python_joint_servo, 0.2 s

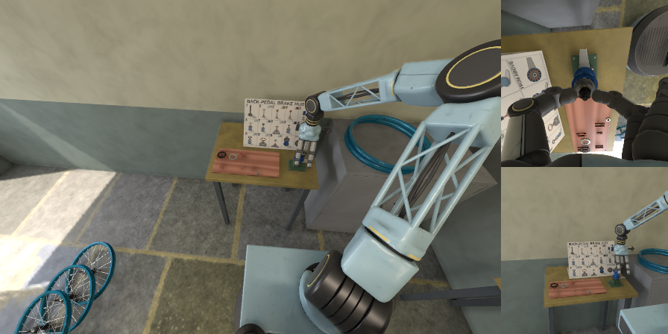R joints 38 47 50 105 -47 51 -137, 714 -17 138, 0 0 -100, -99 13 0, 24, tips 0 -24 158, 30 125 157, 0 22 160, -30 125 157. Torso joints 553. Camera 15 209 866, 60 5 -79, 8 -100 0
arm.servo_j([0.655, 0.825, 0.877, 1.827, -0.812, 0.892, -2.399])
arm.gripper.move(0.024)
arm.move_thumb(0.000, -0.024, 0.158)
arm.move_index(0.030, 0.125, 0.157)
arm.move_middle(0.000, 0.022, 0.160)
arm.move_ring(-0.030, 0.125, 0.157)
torso.move(0.553)

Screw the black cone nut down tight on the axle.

arm.servo_j([0.655, 0.824, 0.875, 1.829, -0.810, 0.890, -2.393])
arm.gripper.move(0.021)
arm.move_thumb(0.000, -0.022, 0.158)
arm.move_middle(0.000, 0.020, 0.160)
arm.move_ring(-0.030, 0.124, 0.157)
